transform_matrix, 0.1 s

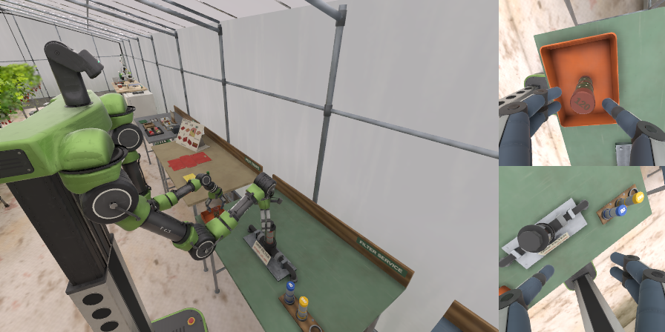R 596 -58 290, -8 -25 -97, -31 -92 26, 82, tips 0 -50 145, 12 49 147, -12 49 146. L 447 360 115, -8 1 -100, 99 -7 -8, 59, tips 0 39 145, 12 -38 147, -12 -38 146. Base. Camera 250 -787 1051, 31 82 -49, 93 -37 -3
right matrix: 0.948 -0.308 -0.076 0.596 -0.317 -0.915 -0.249 -0.058 0.007 0.261 -0.965 0.290; gripper: 0.082; thumb: 0.000 -0.050 0.145; index: 0.012 0.049 0.147; middle: -0.012 0.049 0.146
left matrix: 0.071 0.994 -0.082 0.447 0.997 -0.070 0.012 0.360 0.006 -0.082 -0.997 0.115; gripper: 0.059; thumb: 0.000 0.039 0.145; index: 0.012 -0.038 0.147; middle: -0.012 -0.038 0.146
base: 0.000 0.000 0.000

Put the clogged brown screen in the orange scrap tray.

right matrix: 0.948 -0.308 -0.076 0.596 -0.317 -0.915 -0.249 -0.059 0.007 0.260 -0.965 0.290; index: 0.012 0.049 0.146; middle: -0.012 0.050 0.146
left matrix: 0.071 0.994 -0.082 0.447 0.997 -0.070 0.012 0.360 0.006 -0.083 -0.997 0.123; gripper: 0.060; thumb: 0.000 0.039 0.146; index: 0.012 -0.038 0.146
